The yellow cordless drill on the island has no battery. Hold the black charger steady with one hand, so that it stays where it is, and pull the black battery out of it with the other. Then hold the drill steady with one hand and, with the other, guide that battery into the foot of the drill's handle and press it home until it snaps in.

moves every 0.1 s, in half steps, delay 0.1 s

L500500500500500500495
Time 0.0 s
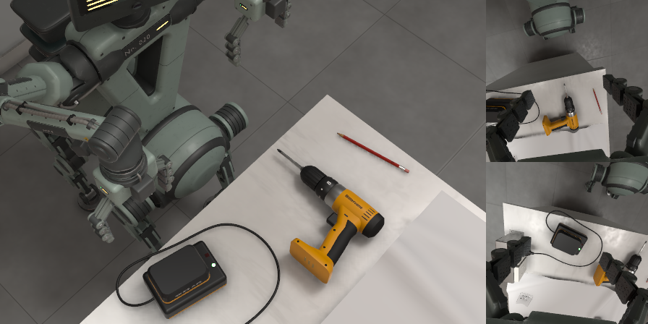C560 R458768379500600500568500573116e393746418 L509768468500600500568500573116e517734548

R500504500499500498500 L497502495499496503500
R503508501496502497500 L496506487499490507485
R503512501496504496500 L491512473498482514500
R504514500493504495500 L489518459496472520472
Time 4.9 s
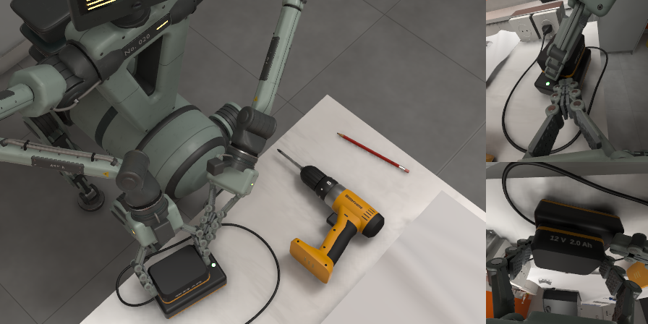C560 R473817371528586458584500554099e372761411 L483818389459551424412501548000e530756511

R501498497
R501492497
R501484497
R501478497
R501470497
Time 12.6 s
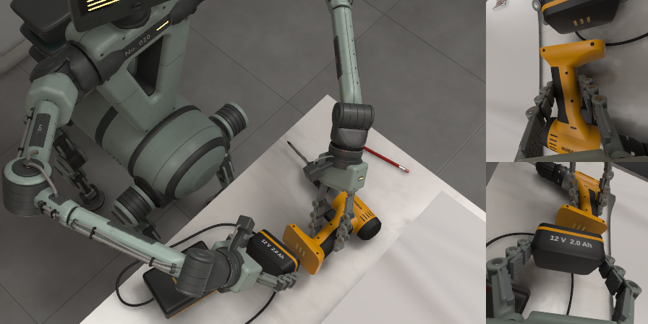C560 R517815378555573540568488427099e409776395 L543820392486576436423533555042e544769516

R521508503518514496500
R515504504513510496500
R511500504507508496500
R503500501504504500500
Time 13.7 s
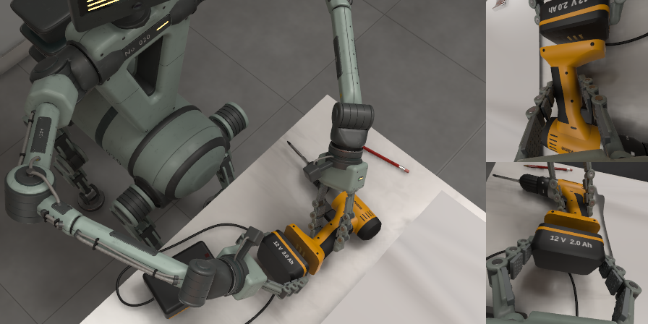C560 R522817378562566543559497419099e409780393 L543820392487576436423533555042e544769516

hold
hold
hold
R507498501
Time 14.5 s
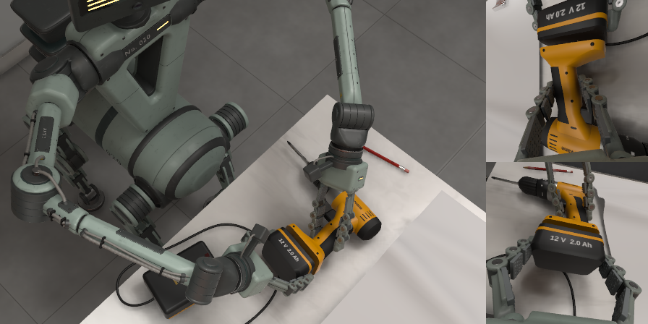C560 R525817380561566544560497420099e412780394 L543820392487576436423533555042e544769516

R508502507e504512496 L498498501
R508500507 L497498499
R508500507 L495496498
R509500509 L491496495
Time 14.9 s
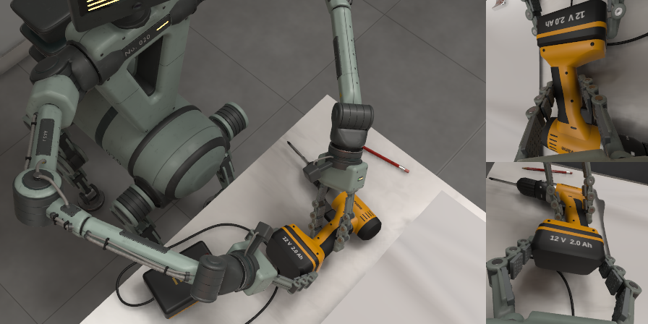C560 R526817381562565544560496420099e413782393 L544820392487576436423533555042e544769516

R512500512 L488494495
R513500513 L485494492
R516502514 L482494491
R518502518 L479494488
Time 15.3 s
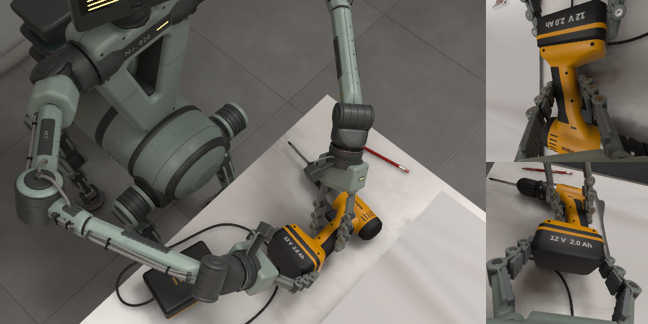C560 R527818381562565544561496421099e413782393 L544820392487576437423533555042e544769516

R521504521 L476492487
hold
R517502521 L474492488
R510500515 L479494493
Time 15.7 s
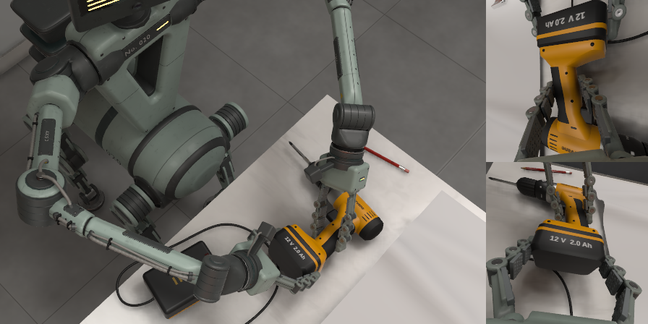C560 R527818381562566544560496420099e414782393 L544820392488577437424533555042e543769515

R502498508 L485496496
R494498501 L491498500
R489496496 L496498504
R491496495 L500498504
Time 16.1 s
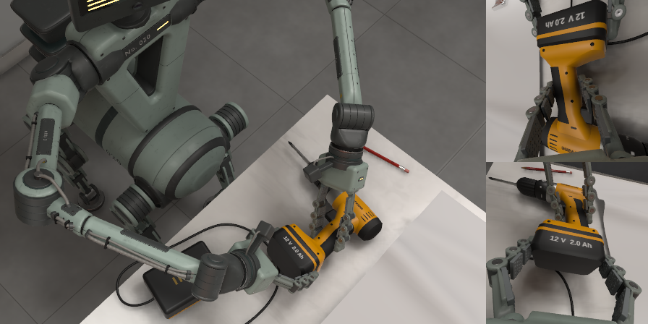C560 R526818381562566543560496420099e413782393 L544820392487576437424533556042e544769516

hold
L504498504
hold
R498498501500500500500
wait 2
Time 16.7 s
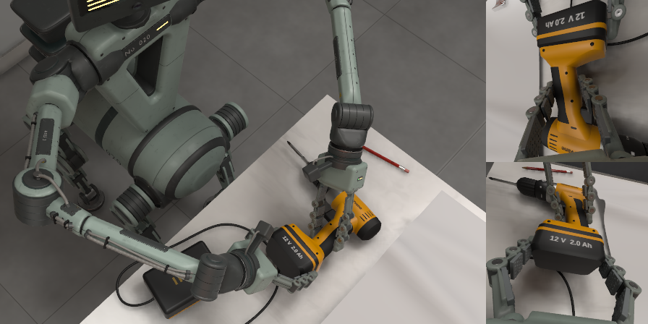C560 R526817381561566543560496420099e413782393 L543820392487576436424533555042e544769516

hold
R500498500
hold
hold
hold
R498498501500500500517
R498500501
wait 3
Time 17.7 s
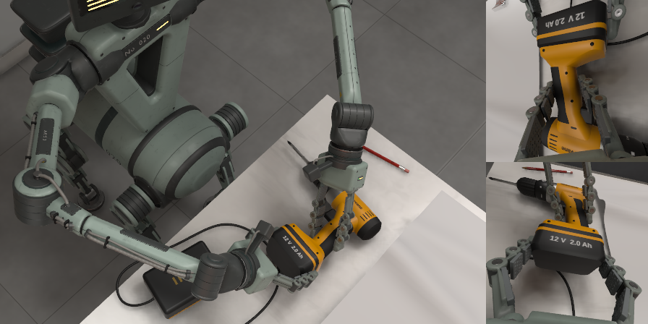C560 R526818381561566543560496420100e413782393 L543820392487576436424533556042e544769516

hold
hold
R493492495
R481480485502500499500
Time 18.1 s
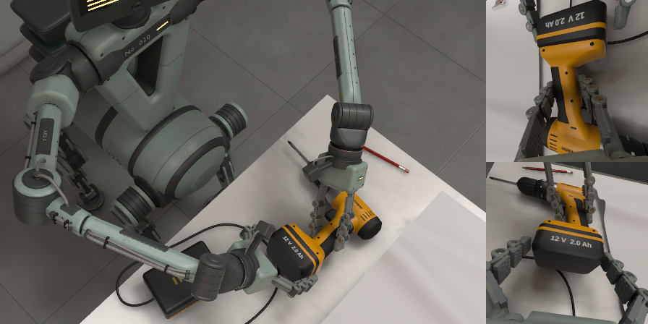C560 R526817381561566543560496420116e412781393 L544820392487576437424534556042e544769516

R468466476
R456456470
R452444475 L503496501499498503500
R446434482 L505496497499492503500
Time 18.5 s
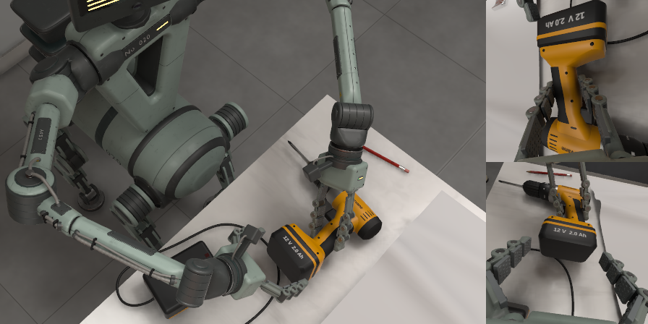C560 R518809375562565544560497420116e408779393 L544820392487576436424534555042e544769516

R446428491 L508498494502486499500
R452428497 L510502493504482496500
R463442503 L510504493508482494500
R473460504 L509504496508486494500
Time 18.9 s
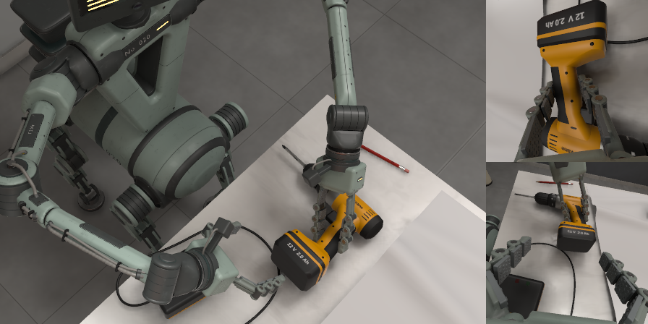C560 R508796374562565544560497420116e403775395 L545821391495577437419534548042e541766514

R485478501 L505504497506492495500
L504502500504496496520
hold
L501498502
